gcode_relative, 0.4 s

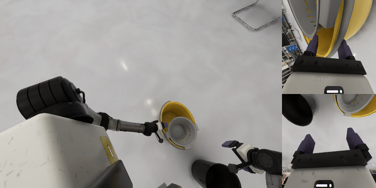R 531 -253 586, 0 0 -100, 0 100 0, 94. L 379 23 270, 73 -23 -65, -62 19 -76, 58. Base. Camera 188 48 1172, 19 31 -93, 86 -51 0

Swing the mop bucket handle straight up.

T2 G91 G1 X5.5 Y-3.0 Z34.0 A0.0 B0.0 C0.0 S44.1
